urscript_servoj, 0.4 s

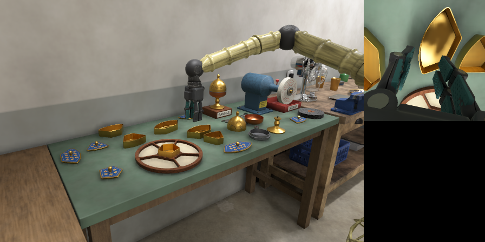R joints 115 38 54 85 111 72 -21, 865 -276 99, 1 1 -100, -86 51 0, 45. Torso joints 579. Base. Camera 504 831 499, 34 -88 -34, -93 -35 -1
servoj([2.0060, 0.6620, 0.9384, 1.4884, 1.9399, 1.2568, -0.3752])
rq_move(152)
set_torso([0.579])
set_base([0.000, 0.000, 0.0000])

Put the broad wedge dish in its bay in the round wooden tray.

servoj([1.9920, 0.6899, 0.9169, 1.4926, 1.9176, 1.2367, -0.3723])
rq_move(151)
set_base([0.000, 0.000, -0.0005])
